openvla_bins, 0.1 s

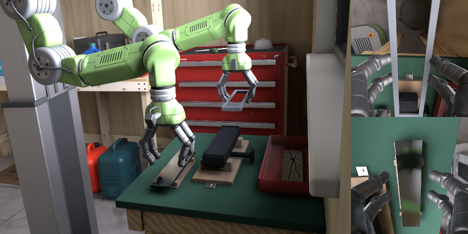R -17 101 867, 8 96 28, -94 -3 34, 60, tips 18 -38 147, 18 38 147, -18 38 147, -18 -38 146. L 205 -64 1165, 7 96 28, 94 3 -33, 53, tips 18 36 146, 18 -33 146, -18 -33 146, -18 36 146. Base. Camera 405, -7 -96 -29

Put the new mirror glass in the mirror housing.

130 129 134 128 126 129 122 128 128 128 128 128 128 128 128 128 128 128 128 128 128 128 128 128 128 76 128 128 128 128 128 128 128 128 128 128 128 128 128 128 128
